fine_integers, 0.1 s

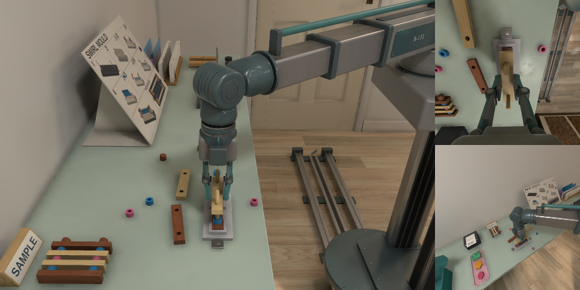R 646 445 71, 0 0 -100, -100 0 0, 21. Camera 649 1088 554, 0 -86 -50, -100 0 1
64633,44484,7119,-22166,22221,-18,2087

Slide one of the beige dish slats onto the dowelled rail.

64634,44484,4719,-22156,22213,-24,0
